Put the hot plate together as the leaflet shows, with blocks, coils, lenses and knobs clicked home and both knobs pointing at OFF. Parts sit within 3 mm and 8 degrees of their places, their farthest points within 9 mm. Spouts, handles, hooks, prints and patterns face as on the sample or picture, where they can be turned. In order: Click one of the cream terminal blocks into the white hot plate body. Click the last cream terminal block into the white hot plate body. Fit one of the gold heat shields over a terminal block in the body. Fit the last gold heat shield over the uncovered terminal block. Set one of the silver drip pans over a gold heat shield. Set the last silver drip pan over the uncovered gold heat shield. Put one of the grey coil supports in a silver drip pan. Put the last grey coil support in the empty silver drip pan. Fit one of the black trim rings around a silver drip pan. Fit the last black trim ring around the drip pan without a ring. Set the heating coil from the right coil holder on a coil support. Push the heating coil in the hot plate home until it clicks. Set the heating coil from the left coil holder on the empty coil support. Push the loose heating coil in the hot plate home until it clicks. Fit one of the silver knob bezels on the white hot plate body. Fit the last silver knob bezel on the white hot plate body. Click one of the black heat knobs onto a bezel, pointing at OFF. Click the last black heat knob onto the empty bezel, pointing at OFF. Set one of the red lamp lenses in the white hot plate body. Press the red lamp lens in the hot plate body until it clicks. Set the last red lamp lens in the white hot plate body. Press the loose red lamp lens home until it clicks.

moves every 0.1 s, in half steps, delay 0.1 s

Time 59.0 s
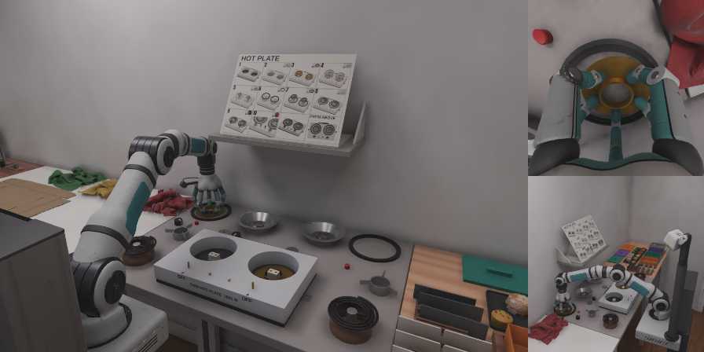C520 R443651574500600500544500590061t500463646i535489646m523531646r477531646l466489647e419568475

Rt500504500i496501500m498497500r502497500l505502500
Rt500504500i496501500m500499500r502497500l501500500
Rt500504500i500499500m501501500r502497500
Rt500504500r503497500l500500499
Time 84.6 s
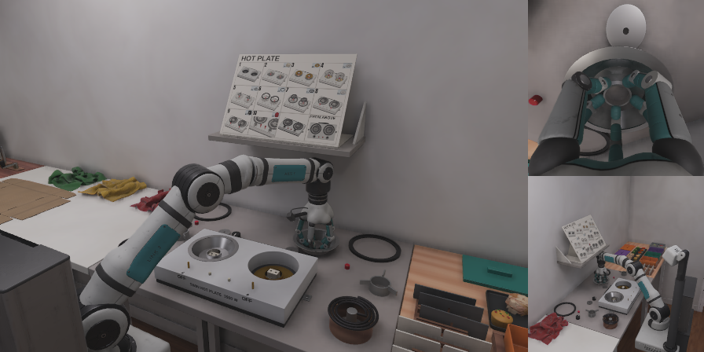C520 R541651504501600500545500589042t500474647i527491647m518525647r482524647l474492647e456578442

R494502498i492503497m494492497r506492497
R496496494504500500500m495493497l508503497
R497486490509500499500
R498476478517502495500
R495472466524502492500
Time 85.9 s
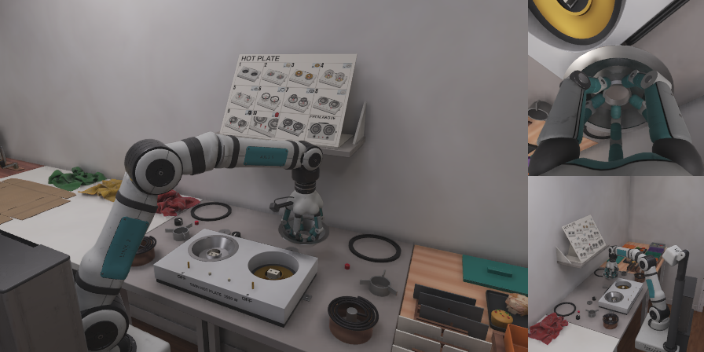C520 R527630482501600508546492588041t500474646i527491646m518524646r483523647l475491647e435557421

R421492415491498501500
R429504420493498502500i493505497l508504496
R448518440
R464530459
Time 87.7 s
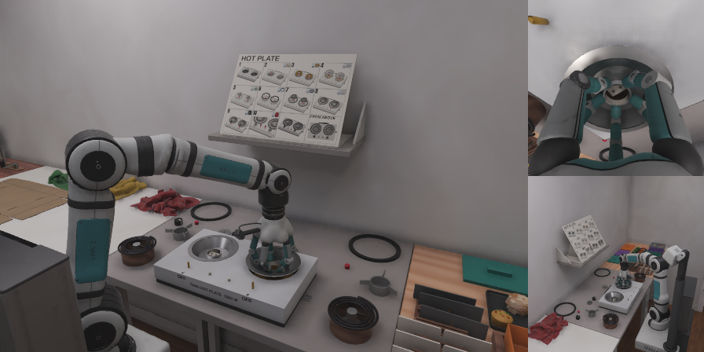C520 R506641457500600500544500590041t500474646i527491646m518524646r483523647l475492647e415551408

R496510499
hold
Rr505492497l507504497
hold
hold
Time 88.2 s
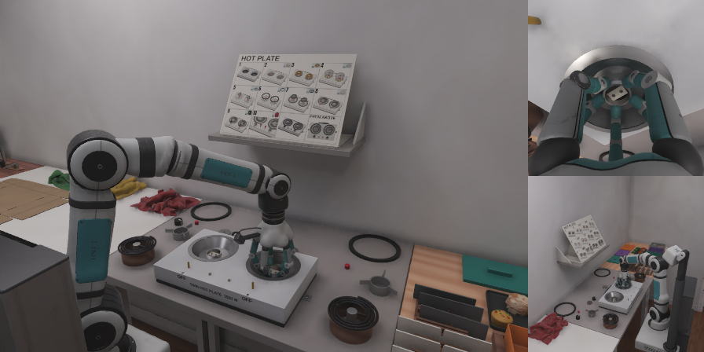C520 R506643457500600500544499590041t500474646i527491646m518524646r483523647l475492647e416551408

R498502499t500502499i496502498m497496498r503496498l504502498
Rt500501500i499500500m500499500r501500500l501500500
R496502500t500499500i501500500m500501500r500501500l499500500
Ri501500500m500501500r499501500l499500500
Rt500499500i501500500m501501500r499501500l499500500
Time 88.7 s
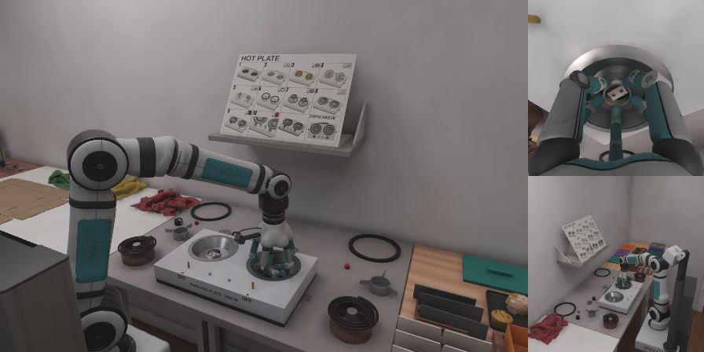C520 R506643457500600501544499590043t500473646i528490647m518525647r483524647l474491647e416551408

Rt500499500i501500500r499501500l499500500
Rt500495500i505499500m503504500r497504500l494498500
R496500499t500491500i510497500m506508500r494508500l488496500
R496488499t500488500i514496499m508512499r492511499l483495499
R496472499t500488501i513496500m508511500r492511500l484495500
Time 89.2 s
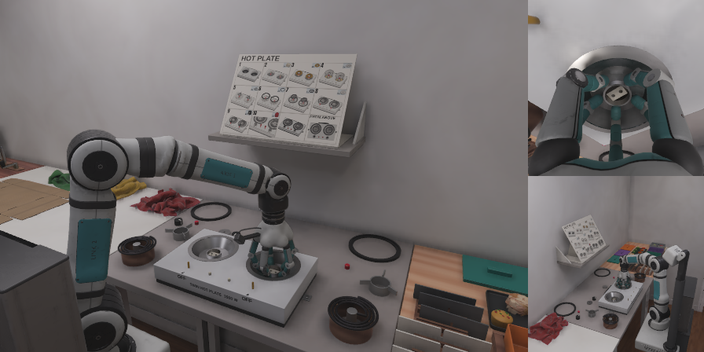C520 R506643457500600500544500590052t500468646i532489647m521529647r480528647l469490647e416551408

R496452499t500488500i511497500m506509500r494509500l488497500
R498438499t500489500i509497500m506508500r495508500l491497500
R496448499t500490500i508497500m505506500r495507500l493498500
R496466500i505498500m503504500r497504500
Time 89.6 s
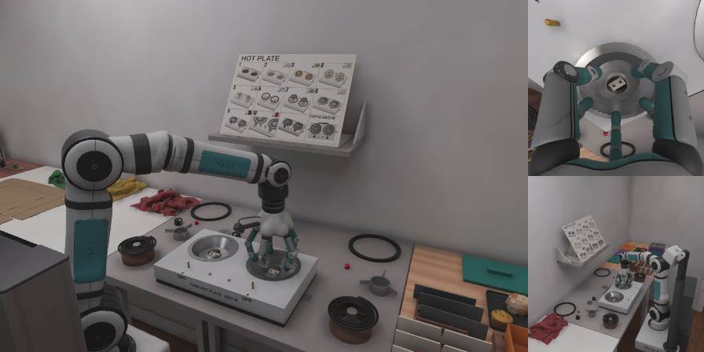C520 R506633457500600501544499590082t500452647i546485646m530541647r472539647l453485646e414550407

R496484500m501501500
Rr499501500
R496500499
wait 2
R498494499e530498516
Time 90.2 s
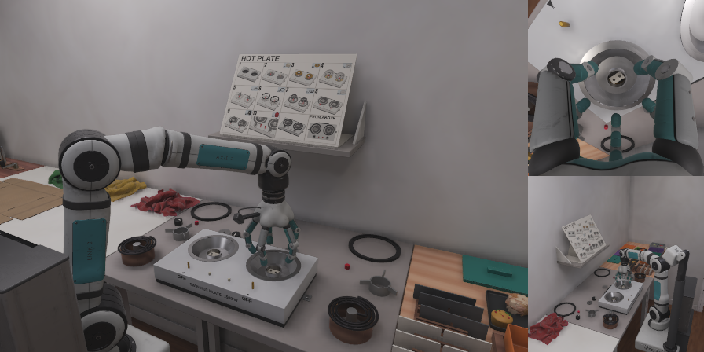C520 R506629457500600500544500590092t500446647i551483646m532544646r469543646l449483646e413550407

R498480499e530486516
R496468500e530472516
R496458500e530464516
R496448499e529462515
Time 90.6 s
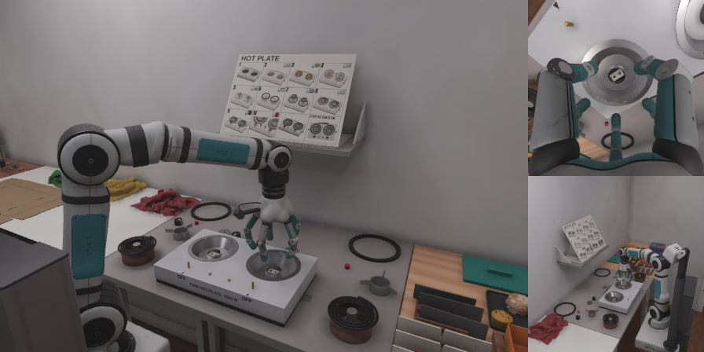C520 R506624457500600500544499590092t500446647i551483646m532544646r468544646l449483646e413546407

R496452499e530464516
R496460500e532464516
R496460500e532464516
R496460499e532464516
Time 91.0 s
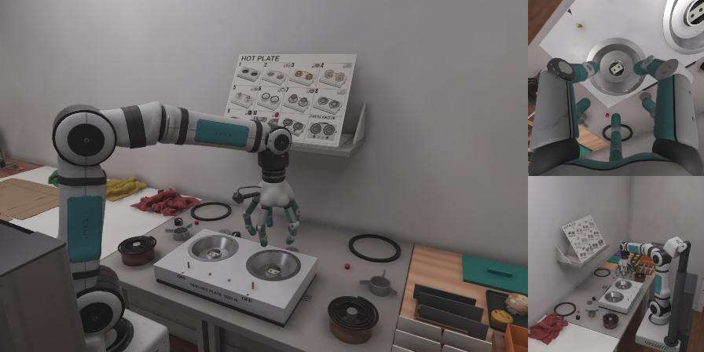C520 R506614457500600500544499590092t500446647i551483646m532544646r468544646l449483646e413537406

R496462499e532464516
R496460499e532464516
R496462500e532464516
R496462500e534464517
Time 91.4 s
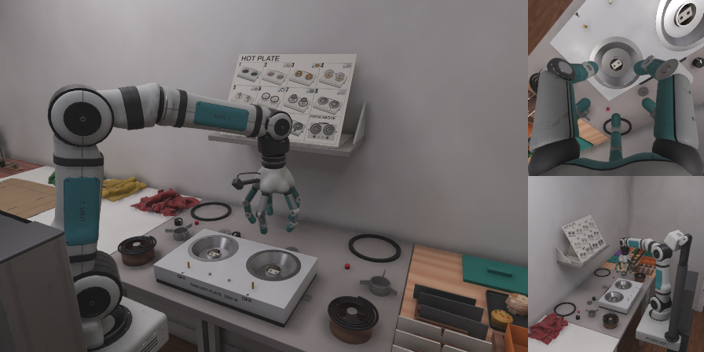C520 R506605457500600500544500590092t500446647i551483646m532544646r468544646l449483646e412528406

R496460499e534464517
R496464499e534464517
R496474499e536466518
hold
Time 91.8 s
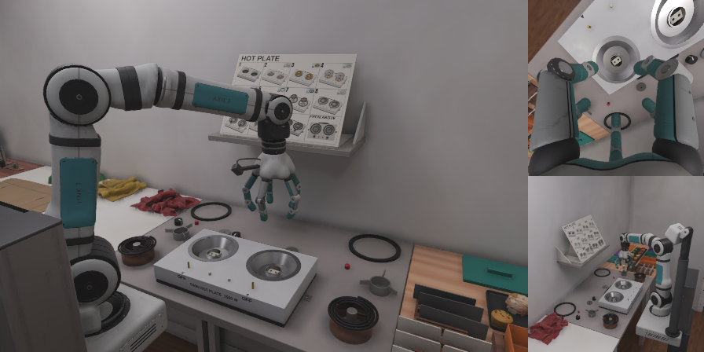C520 R506596457500600500544499590092t500446647i551483646m532544646r468544646l449483646e412519406

hold
R496500500
hold
hold
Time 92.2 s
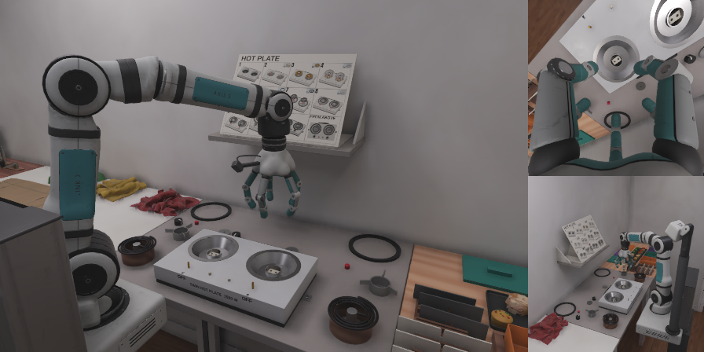C520 R506595457500600500544500590092t500446647i551483646m532544646r468544646l449483646e413516406

R507506498501502498500t500501500i499500500m499499500r500499500l501500500
R521516495501506498500t500505500i496501500m497496500r503496500l504501500
R545532493500510500500l505501500
R567546493500512500500t500505500i495502500m497496500r503496500l505502500
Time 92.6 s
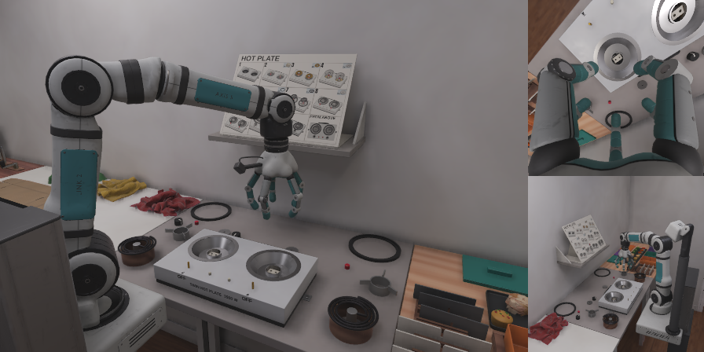C520 R509596457501600501546499589090t500448647i550484646m531543647r469543646l450484646e414517407

R587560490500516500500t500502500i499501500m499499500r501499500l501501500
R599568487500520500500t500507498i491503498m494492498r506492498l509503498
R603572487500522500500t500501500i499500500m499499500r501499500l501500500
R606570486501522498500t500503500i497501500m498497500r502497500l503501500
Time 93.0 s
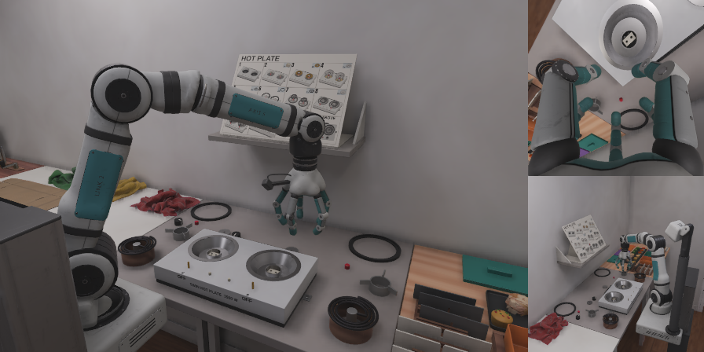C520 R528609455499600500557500582079t500453647i546485646m528539646r472538646l455485646e432521414

R606570486501520498500t500498501i502499501m501502501r498502501l498499501
R605572488501520498500
R605572488499522497500
R601570486499522497500
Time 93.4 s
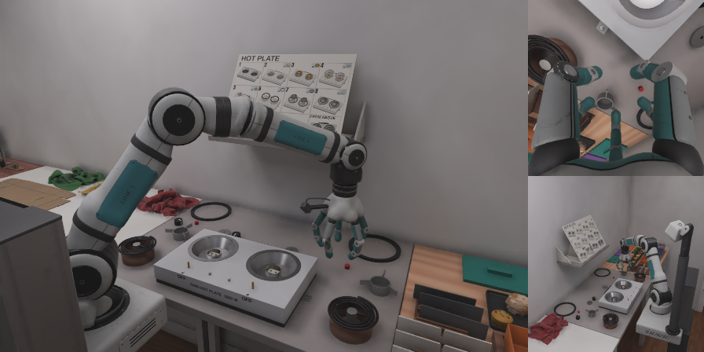C520 R552625452499600501569500572076t500454647i544486646m527537646r473537646l456486646e455533419

R590562488501518498500
R573550488501514498500
R548534492500510496500
R525520496500508496500
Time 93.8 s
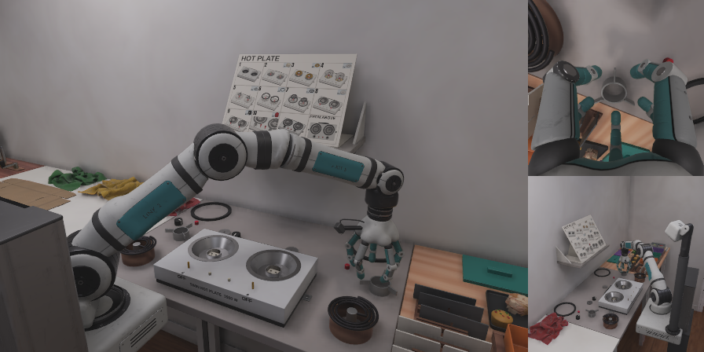C520 R573639450499600500578501562077t500453647i545485646m527538647r472538647l456485646e473551422

R507508498501504498500
hold
hold
hold
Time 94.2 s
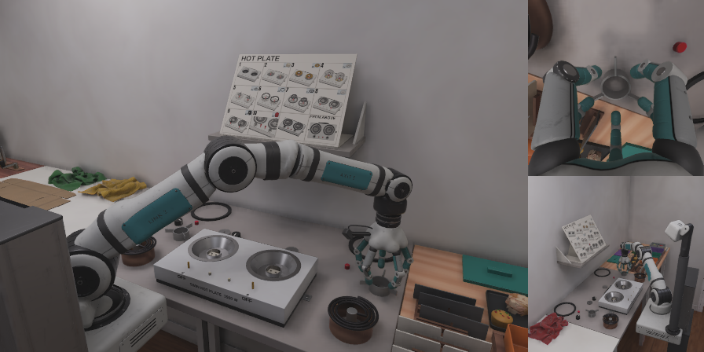C520 R577642450499600500581500559077t500453647i545485646m527538647r472538647l456485646e476556422

hold
R494504498
R496512499
R496522499
R494528498
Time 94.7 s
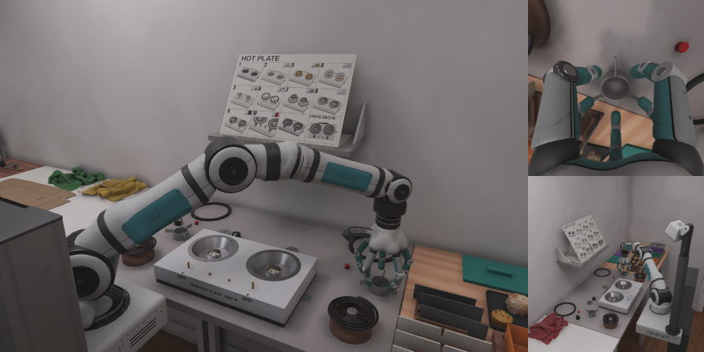C520 R577643450500600500581500559077t500453647i545485646m527538647r472538647l456485646e476556422

R494524498
R494514498
R494506498
hold
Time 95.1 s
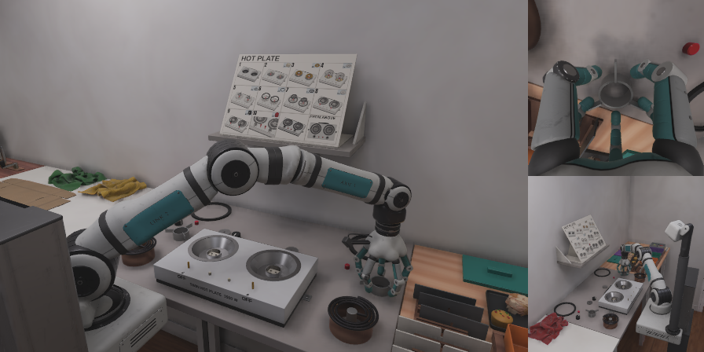C520 R578648450500600500581500559077t500453647i545485646m527538647r472538647l456485646e477558422

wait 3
Rt500502500i499501500m499499500r501499500l501501500
Rt500506500i496502500m497496500r503496500l504502500
hold
Rt500506500i496501500m497496500r503496500l504501500
Rt500506500i496501500m497496500r503496500l504501500
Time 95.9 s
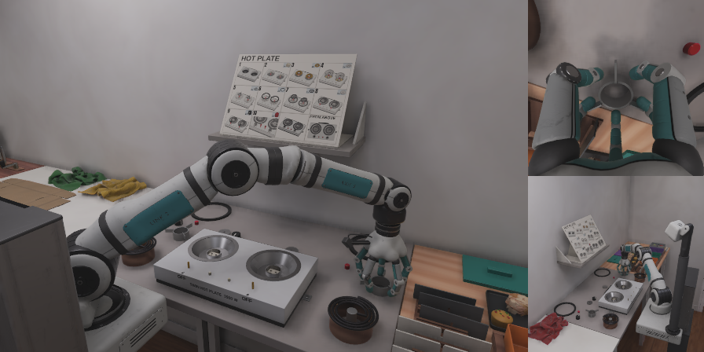C520 R578648449500600500581500559070t500458647i542487646m525535647r474535647l458487646e477558422

Rt500506500i496501500m497496500r503496500l504501500
Rt500506500i496501500m497496500r503496500l504501500
Rt500506500i496501500m497496500r503496500l504501500
Rt500506500i496501500m497496500r503496500l504502500
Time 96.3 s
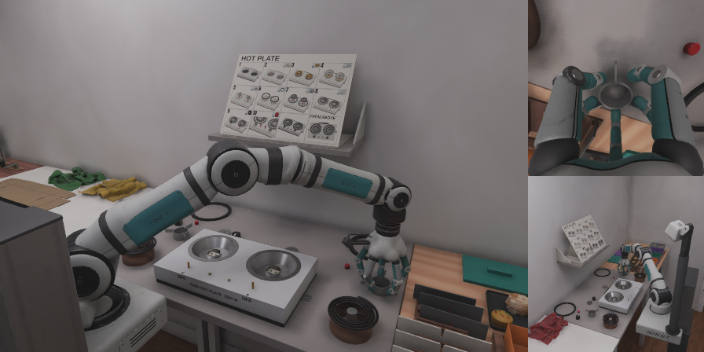C520 R578648449500600500581500559058t500465647i538488646m522531647r478530647l463488646e477558422

Rt500503500i496501500m497496500r501499500l504502500
Rt500500499i496501500m497496500r500500499l504502500
Ri496501500m500500499l505501500
Ri496501500m500500499l505501500
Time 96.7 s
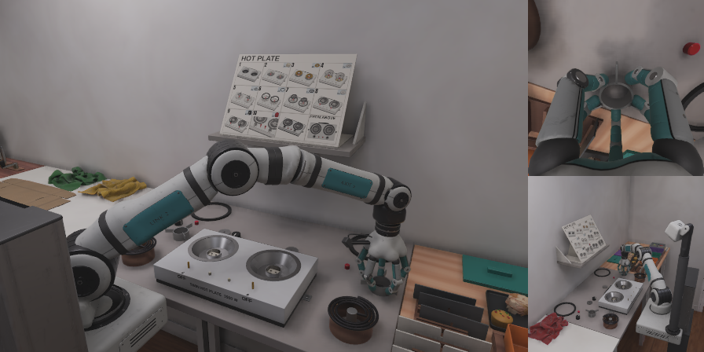C520 R578648449500600500581500559053t500468647i533489646m520528647r478530647l467489647e477558422

Ri496501500l501500500
Rt500502499i497501499m497497499r502498499l503501498
Rt500507497i491503496m493490496r506492497l510504495
Rt500512495i484505493m489485493r510486494l517506493
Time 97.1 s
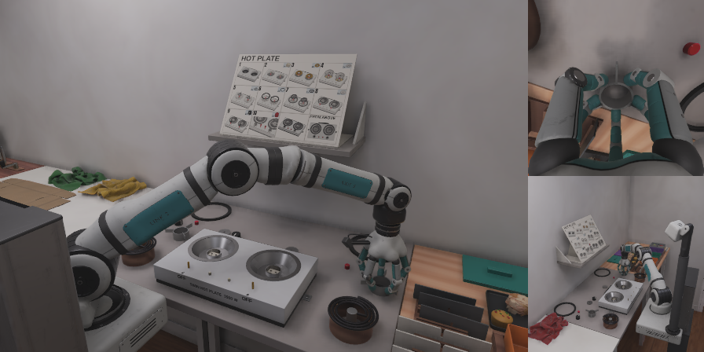C520 R578648450500600500581500559053t500468646i531490647m520528646r478530646l468489647e477558422

Rt500513495i483506492m489484492r511485493l518506492
R492498497r510486494
R492488497
R492474499i483505493l517506493
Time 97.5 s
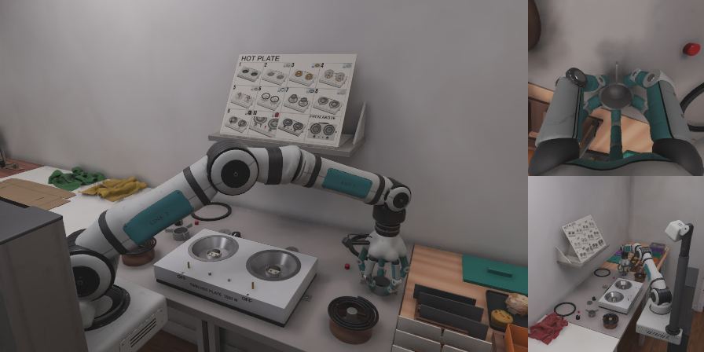C520 R577648449500600500581500559049t500470646i530491646m519526646r480528646l470490646e477558422

R480458501
R465446502498498499500
R438444505
R413450510501498498500
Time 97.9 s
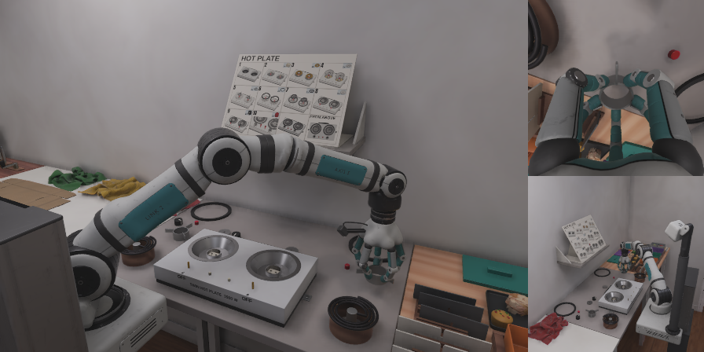C520 R572638450500600500580500560049t500470646i530491646m519526646r480528646l470490646e473552422

R393458514
R382466514500498500500
R376472512499496502500
R376476514
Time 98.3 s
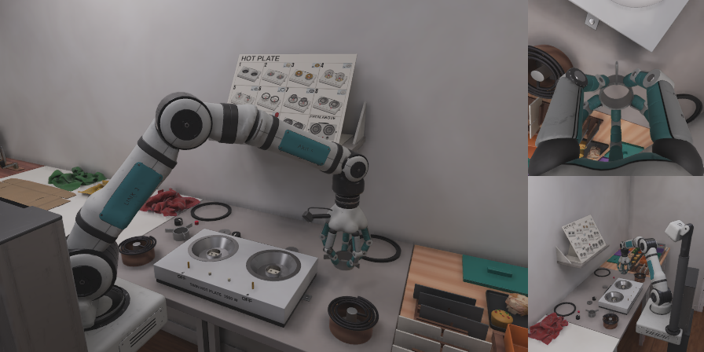C520 R549629453501600500579499561049t500470646i530491646m519526646r480528646l470490646e455534420

R376480514499498502500
R376484514499498502500
R380492513501498503500
R391502511501498503500
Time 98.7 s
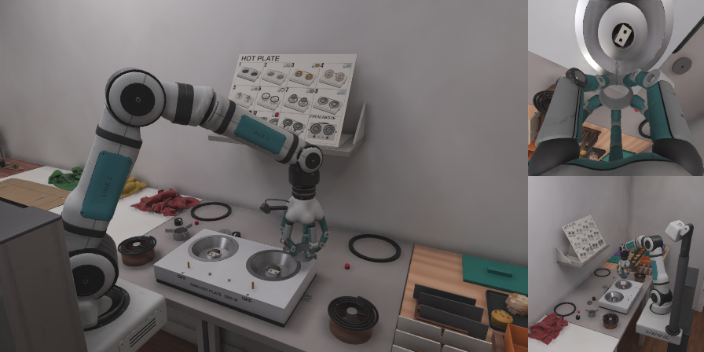C520 R522625456501600500578499563049t500470646i530491646m519526646r480528646l470490646e434522416

R418518508499498502500
R447532506500498500500
R471534504
R487528501
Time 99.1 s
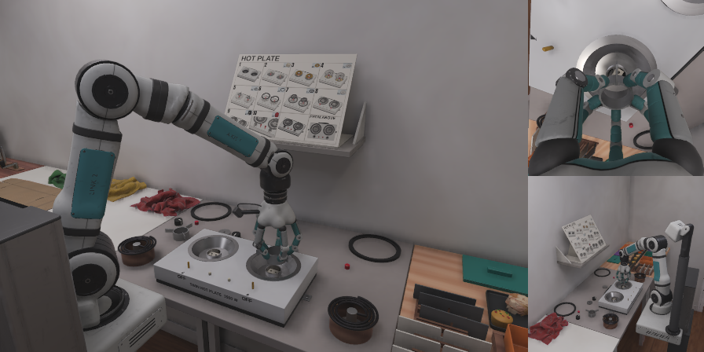C520 R507630457501600500577499564049t500470646i530491646m519526646r480528646l470490646e423518412

R494516500
Ri483504492m488485492r510486493l517505493
hold
hold
hold
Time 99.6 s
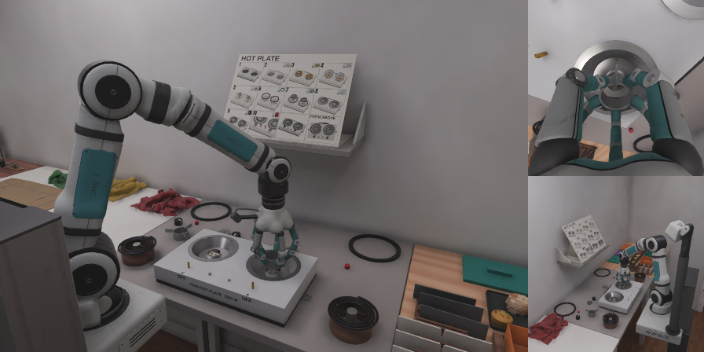C520 R506633458501600500577499564049t500470646i529491646m519526646r480528646l470490646e424519413

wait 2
R496510499500498500500
R494518498
R494522498500498500500
R496522499
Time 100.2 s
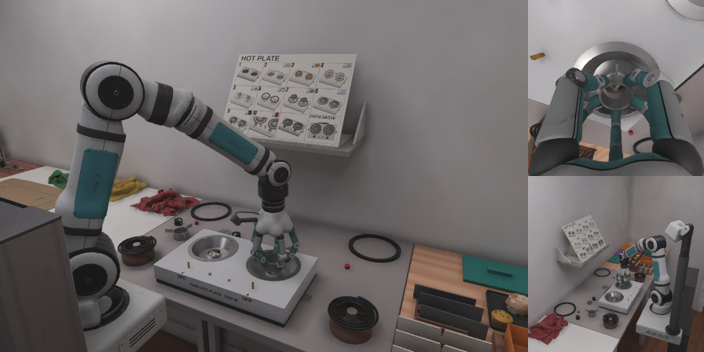C520 R506636457500600500576500565049t500470646i529491646m519526646r480528646l470490646e425519413

R498520499i484503493m489485492
R498516499
R496510499
hold
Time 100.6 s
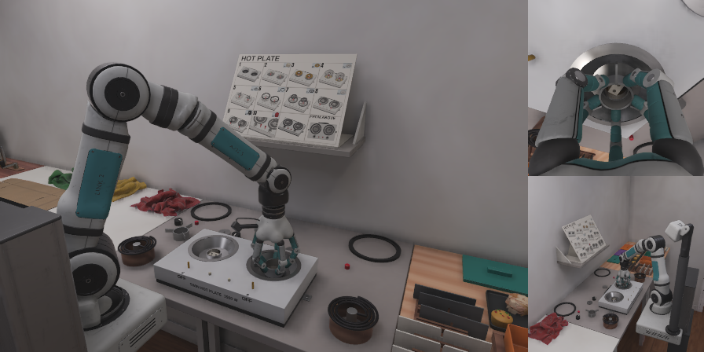C520 R506640457500600500576500565049t500470646i529490646m519526646r480528645l470490646e427520415

hold
R496500500t500509496i487503495m491489494r508489495l513504495
Rt500503499i496501499m497496499r503496499l504501499
Rt500499500i501500500m500501500r500501500l499500500
R496502499
Rt500499500m500501500r500501500
